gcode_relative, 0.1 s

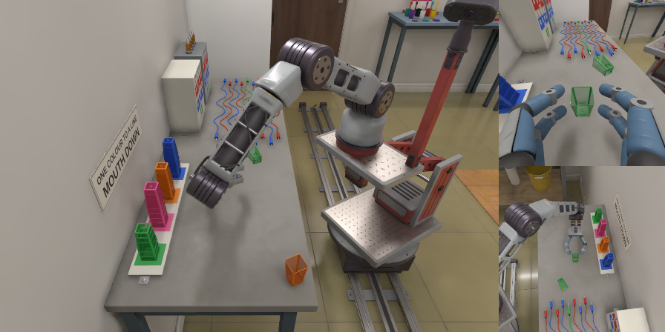R 837 -32 78, -51 -71 -48, -81 58 0, 51, tips 19 -33 147, 18 34 147, -18 34 147, -18 -33 147. Base. Camera 1152 667 680, -39 -69 -61, -87 50 0

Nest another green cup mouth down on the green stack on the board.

G91 G1 X-1.3 Y-2.5 Z-9.0 A0.0 B0.0 C0.0 S40.7
M100 (thumb) 0.0 1.7 0.0
M100 (index) 0.0 -2.7 0.0
M100 (middle) 0.0 -1.7 0.0
M100 (ring) 0.0 1.7 0.0
